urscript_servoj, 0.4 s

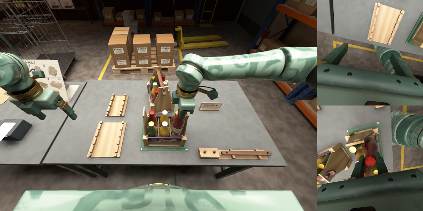R joints 94 29 -102 110 -121 94 -37, 394 -94 279, 0 0 -100, -100 1 0, 27. L joints 101 80 -105 120 120 -101 72, 358 382 310, 0 0 -100, 0 -100 0, 110. Torso joints 462. Base. Head 0 52. Camera 107 0 693, 62 0 -78, 0 -100 0
servoj([1.6441, 0.5069, -1.7836, 1.9257, -2.1126, 1.6481, -0.6377]) # right
rq_move(192) # right
servoj([1.7701, 1.3910, -1.8254, 2.0943, 2.0921, -1.7706, 1.2482]) # left
rq_move(0) # left
set_torso([0.462])
set_base([0.000, 0.000, 0.0000])
set_head([0.0002, 0.8999])

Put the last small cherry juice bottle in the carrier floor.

servoj([1.5590, 0.4979, -1.8334, 1.8913, -2.1801, 1.5788, -0.6116]) # right
rq_move(215) # right
servoj([1.7701, 1.3917, -1.8254, 2.0954, 2.0918, -1.7707, 1.2486]) # left
set_base([0.000, 0.000, -0.0001])
